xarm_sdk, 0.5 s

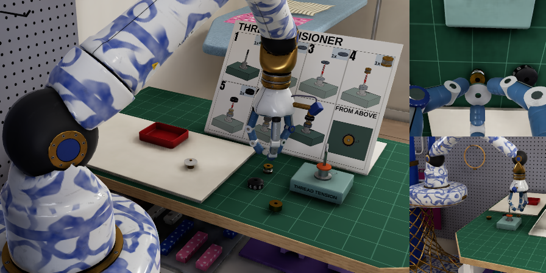R 599 -83 56, 0 0 -100, -88 48 0, 25, tips 0 -20 147, 17 11 147, -20 11 147. Base. Camera -349 -438 551, 80 43 -42, 49 -87 2
arm.set_servo_cartesian([598.9, -82.8, 56.0, -179.9, 0.1, -118.4])
arm.set_gripper_position(152)
arm.move_thumb(0.0, -19.6, 146.6)
arm.move_index(17.2, 10.5, 146.8)
arm.move_middle(-19.7, 11.0, 147.3)
base.move(0.0, 0.0, 0.0)

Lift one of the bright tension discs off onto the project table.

arm.set_servo_cartesian([599.8, -84.2, 36.8, -179.9, 0.1, -118.4])
arm.set_gripper_position(64)
arm.move_thumb(0.0, -16.9, 145.7)
arm.move_index(11.7, 8.6, 144.8)
arm.move_middle(-14.1, 8.6, 145.5)
base.move(0.0, 0.1, 0.0)
